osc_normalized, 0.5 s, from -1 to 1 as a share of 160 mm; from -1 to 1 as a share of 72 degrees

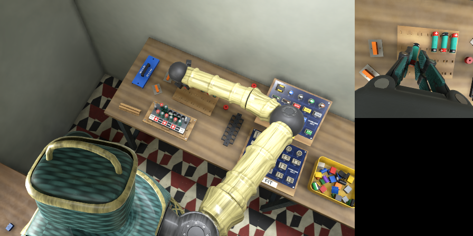R 742 9 885, 31 -11 -94, -33 -94 0, 17. Base. Camera 64 -168 2269, 33 11 -94, 34 -94 1

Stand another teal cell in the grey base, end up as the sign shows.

[-0.295, 0.050, 0.110, 0.102, 0.230, -0.118, 1.00, 0.000, 0.000, 0.000]
